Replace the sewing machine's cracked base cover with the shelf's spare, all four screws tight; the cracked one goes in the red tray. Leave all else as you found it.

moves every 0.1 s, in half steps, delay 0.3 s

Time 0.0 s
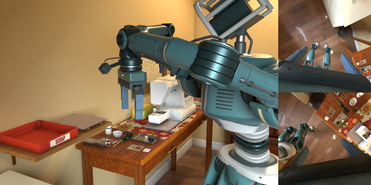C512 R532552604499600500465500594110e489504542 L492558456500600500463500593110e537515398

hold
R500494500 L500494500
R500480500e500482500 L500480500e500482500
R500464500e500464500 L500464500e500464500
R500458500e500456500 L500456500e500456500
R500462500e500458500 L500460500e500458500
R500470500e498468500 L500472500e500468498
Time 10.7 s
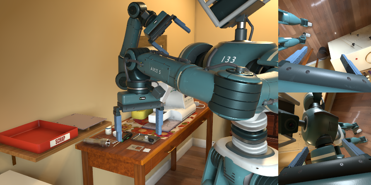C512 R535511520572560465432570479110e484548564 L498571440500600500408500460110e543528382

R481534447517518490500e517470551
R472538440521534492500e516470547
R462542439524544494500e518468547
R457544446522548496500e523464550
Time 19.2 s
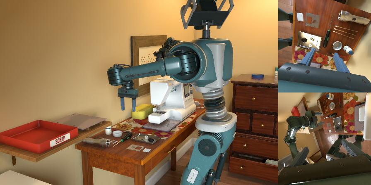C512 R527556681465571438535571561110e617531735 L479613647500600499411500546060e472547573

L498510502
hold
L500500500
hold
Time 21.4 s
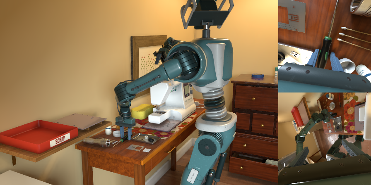C512 R527556681465571438535571561110e617530735 L475653645500600500412500547038e480568576

hold
hold
R500500500500500500482 L500462500e485476493
R500500500500500500463 L500424500e477458486
L502410500e476456482
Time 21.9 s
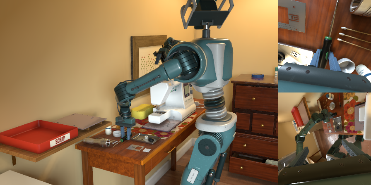C512 R527556681465571438535571561110e617530735 L475653645500600500412500547028e480567576

R500500500500500500460 L508416499e480460484
R500500500500500500463 L514424499506500497500e484468475
R498502496 L522430500513500493500e487476465
R490518483 L534438499521502486500e489486449
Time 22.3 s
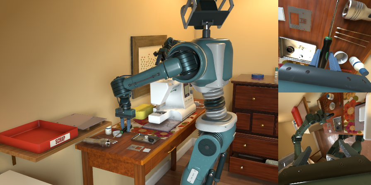C512 R527556681465571438535571561087e617530735 L475638644500600500412500547028e476561574

R483534467 L542442500529502483500e493494442
R478542460 L546446502532502481500e496496438
R476542460 L550450501532502481500
R476542462 L552452499532502481500
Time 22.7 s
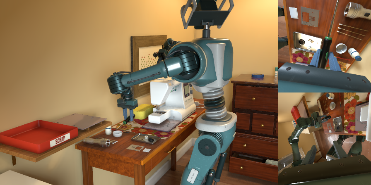C512 R526558678465571438535571561055e616531735 L481623644507599512412500547028e473555566

R478542462 L552450499532502481500
R478542462 L552448499532502481500
R478542460 L554448499532502481500
R478542460 L552450499532502481500
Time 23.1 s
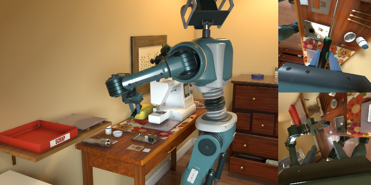C512 R520569668465571438535571561055e606534736 L494610645522590539413500549028e474556549

R478542462500500500497 L548452500529500483500
R479540464 L530470499517500490500
R479540464500500502497 L510490499
R479538466e457510492
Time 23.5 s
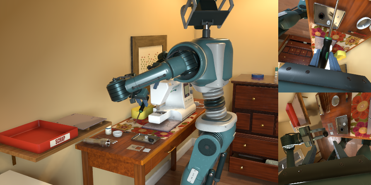C512 R515578660465571438535571561052e596537735 L505599645533575558413500549028e476558538

R481536468500502500496
R483534471 L500498500502500500500
R488530475
R490520483
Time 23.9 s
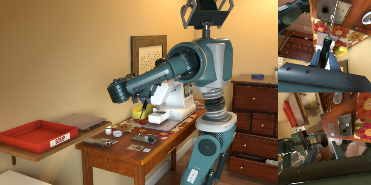C512 R511586652465570438535571561045e587540734 L506598644534573560413500549028e477558537

R495510492
R498504496
hold
hold
